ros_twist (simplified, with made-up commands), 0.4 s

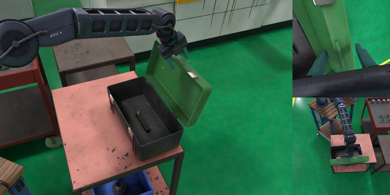R 629 901 942, 29 33 -90, 60 67 44, 65. Camera 833 8 1579, -26 68 -69, 92 38 2

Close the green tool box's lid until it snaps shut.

twist: {linear: {x: 0.010, y: 0.010, z: -0.065}, angular: {x: 0.00, y: 0.00, z: 0.00}}
gripper: {position: 0.065}
